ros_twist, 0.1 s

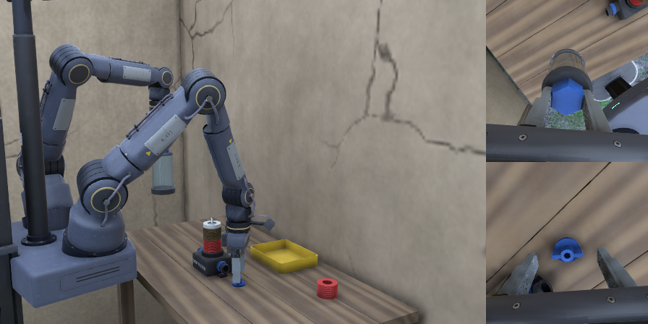R 397 -319 36, 0 0 -100, -76 -65 0, 76. L 413 80 341, 0 0 -100, -72 -70 0, 37. Base. Camera -491 -1358 589, 65 74 -18, 75 -66 -1

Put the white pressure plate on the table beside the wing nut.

right_twist: {linear: {x: 0.000, y: 0.027, z: 0.232}, angular: {x: 0.00, y: 0.00, z: 0.00}}
right_gripper: {position: 0.076}
left_twist: {linear: {x: 0.000, y: 0.000, z: 0.000}, angular: {x: 0.00, y: 0.00, z: 0.00}}
left_gripper: {position: 0.027}
cmd_vel: {linear: {x: 0.000, y: 0.000}, angular: {z: 0.00}}
